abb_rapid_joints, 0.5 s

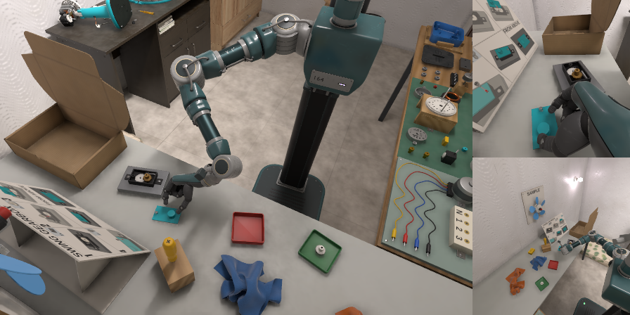R joints 70 48 -98 95 -153 96 -3, 597 -327 827, 63 -17 -76, -26 -96 0, 23, tips 16 20 124, 16 73 126, 6 44 67, -10 42 59, -21 40 53. Torso joints 671. Base. Camera 1000 -5 1645, -62 -20 -76, -36 93 5
MoveAbsJ [70.1,48.2,-97.6,95.1,-152.6,95.9,-3.3], vmax, fine, tool0;
g_MoveTo 23.2;
Set_thumb [15.5,20.0,124.3];
Set_index [15.8,72.6,125.7];
Set_middle [6.3,43.9,66.9];
Set_ring [-9.6,41.7,58.8];
Set_little [-21.2,39.7,52.9];
Set_torso [670.9];
Set_base [0.0,0.0,0.0];

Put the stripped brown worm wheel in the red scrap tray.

MoveAbsJ [75.6,62.3,-95.6,109.2,-150.1,98.9,-8.5], vmax, fine, tool0;
g_MoveTo 29.7;
Set_thumb [15.5,16.0,124.2];
Set_index [14.8,77.1,125.7];
Set_middle [6.3,43.2,73.8];
Set_ring [-9.6,40.3,65.1];
Set_little [-20.7,39.0,57.9];
